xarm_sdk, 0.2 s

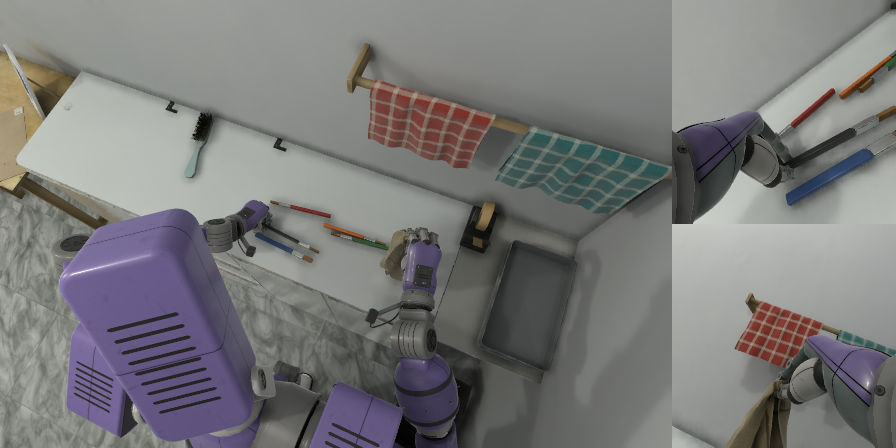R 460 -155 1096, 72 29 -63, 66 -1 75, 0, tips 15 42 125, 22 51 126, 5 48 126, -13 47 121. L 438 259 827, 7 -1 -100, -100 6 -7, 5, tips 15 -35 125, 21 -54 126, 3 -55 126, -13 -47 122. Base. Camera 144 -190 1965, 30 21 -93, 39 -92 -8
right.set_servo_cartesian([460.3, -155.0, 1096.3, 129.7, -11.5, 102.7])
right.set_gripper_position(0)
right.move_thumb(15.4, 41.7, 124.9)
right.move_index(22.2, 51.1, 125.9)
right.move_middle(5.2, 47.8, 126.1)
right.move_ring(-12.8, 47.0, 121.1)
left.set_servo_cartesian([438.0, 258.9, 826.7, -176.1, -0.5, -93.3])
left.set_gripper_position(42)
left.move_thumb(14.7, -34.9, 124.8)
left.move_index(20.9, -54.2, 126.0)
left.move_middle(3.2, -55.0, 125.7)
left.move_ring(-12.7, -47.0, 121.9)
base.move(0.0, 0.0, 0.0)

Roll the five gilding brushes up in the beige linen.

right.set_servo_cartesian([460.3, -154.9, 1096.4, 129.7, -11.5, 102.7])
right.move_thumb(17.5, 64.0, 115.3)
right.move_index(19.7, 36.9, 119.9)
right.move_middle(4.9, 40.5, 122.4)
right.move_ring(-12.8, 47.4, 121.1)
left.set_servo_cartesian([438.0, 258.9, 822.7, -176.1, -0.4, -93.3])
left.set_gripper_position(0)
left.move_thumb(15.6, -54.9, 117.8)
left.move_index(20.0, -41.7, 121.1)
left.move_middle(4.1, -47.2, 121.8)
